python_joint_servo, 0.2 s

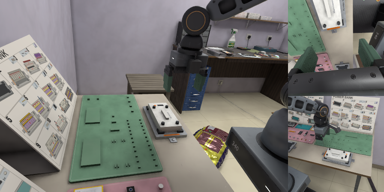R joints 20 0 123 0 57 61, 378 -114 987, 0 1 -100, -99 -16 0, 94. Torso joints 450. Base. Camera 555 385 1192, -10 -89 -44, -99 7 9
arm.servo_j([0.348, 0.001, 2.144, 0.005, 1.003, 1.064])
arm.gripper.move(0.094)
torso.move(0.450)
base.move(0.000, 0.000, 0.000)

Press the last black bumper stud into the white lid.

finish()
